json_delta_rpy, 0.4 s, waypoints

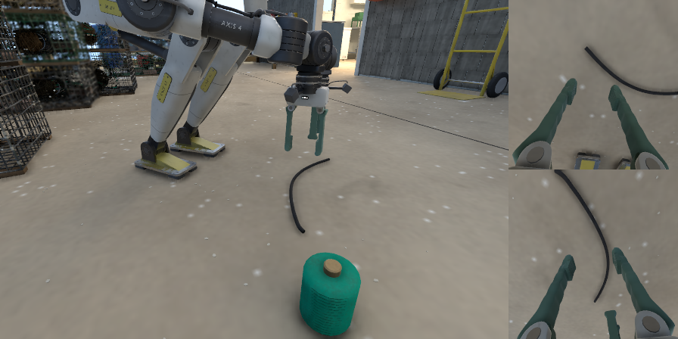R 505 -61 148, 0 1 -100, -100 0 0, 70. L 484 179 119, 0 0 -100, 8 -100 0, 61. Camera 658 -706 402, -38 81 -44, 91 42 -1

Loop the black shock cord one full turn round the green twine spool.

{"right": {"position": {"x": 2.8, "y": -11.5, "z": -7.6}, "rotation": {"roll": 0.0, "pitch": 0.0, "yaw": 17.6}, "grip": 0.54}, "left": {"position": {"x": 4.0, "y": 1.9, "z": -4.8}, "rotation": {"roll": 0.1, "pitch": 0.0, "yaw": -25.9}, "grip": 0.47}}
